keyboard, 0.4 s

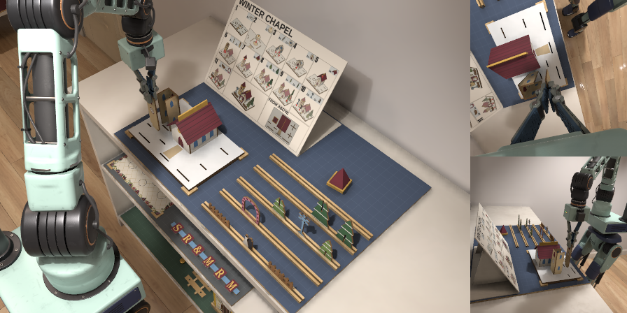R -230 915 975, 0 100 -1, -78 -1 -62, 3. Base. Camera 1914, 0 77 64, 100 0 0

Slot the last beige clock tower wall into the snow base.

> d17 f10 w16 q3 x3
